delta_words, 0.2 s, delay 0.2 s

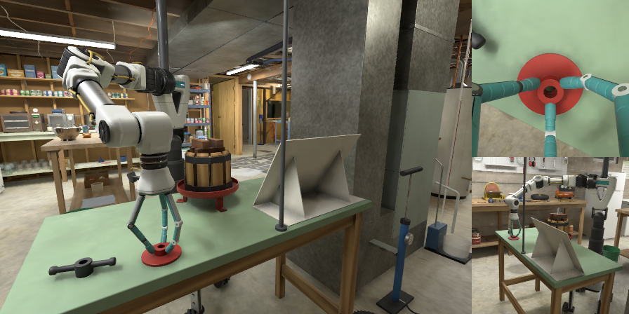R -189 318 526, 1 100 0, 83 -1 56, 29, tips 0 -21 198, 18 10 199, -18 10 199. Base. Camera 342, 0 18 98, 100 1 0

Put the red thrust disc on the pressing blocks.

R right 11 up 80 away 16 ccw 5 close 15t500514496i482490494m519489493 B500500500
